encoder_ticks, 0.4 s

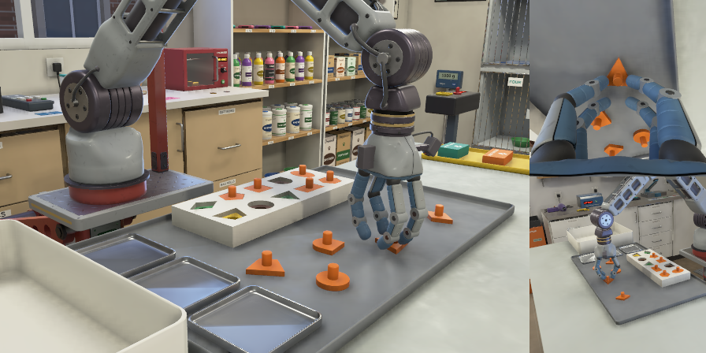R joints -7 39 87 0 53 26, 922 72 32, 0 0 -100, 94 -33 0, 23, tips 18 -20 146, 18 20 146, -18 19 147, -18 -19 146. Torso joints 356. Base. Camera 1270 -583 318, -64 72 -27, 74 67 1
1973,2497,3043,2050,2651,2340,23,18,-20,146,18,20,146,-18,19,147,-18,-19,146,356,0,0,2048

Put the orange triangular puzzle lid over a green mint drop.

1973,2497,3043,2050,2651,2340,11,18,-13,146,18,13,146,-18,11,147,-18,-11,147,356,0,0,2048
